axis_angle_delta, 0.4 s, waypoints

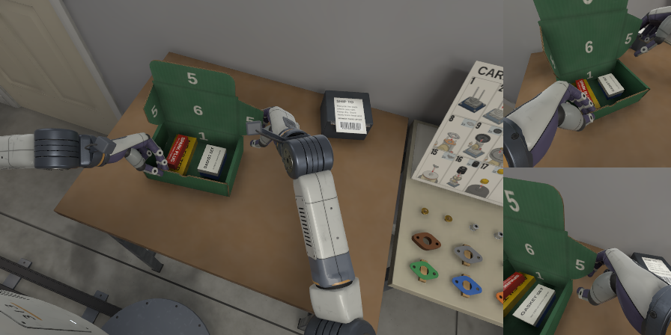R 603 -155 909, 6 53 -84, 98 11 14, 30, tips 15 24 125, 24 69 125, 6 69 125, -10 40 66, -21 39 59. L 456 35 867, -4 -54 -84, -100 -5 8, 0, tips 15 -39 124, 24 -52 125, 7 -51 125, -10 -40 64, -21 -40 58. Camera 189 -283 1513, 47 16 -87, 34 -94 1

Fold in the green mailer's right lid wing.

right position: -4.3 1.3 0.2; rotation: -0.95 -0.25 -0.19 4.2; gripper: 3.0; thumb: 0.0 0.0 -0.1; index: -0.1 -0.1 0.0; middle: 0.0 0.0 0.0; ring: 0.0 0.0 0.0; little: 0.0 0.0 -0.1
left position: -0.2 0.0 -1.5; rotation: -0.46 0.89 0.06 1.8; thumb: 0.3 -3.1 -1.5; index: -0.5 1.4 -0.7; middle: -0.2 1.5 -0.9; ring: 0.1 0.0 -0.4; little: 0.1 0.0 -0.3
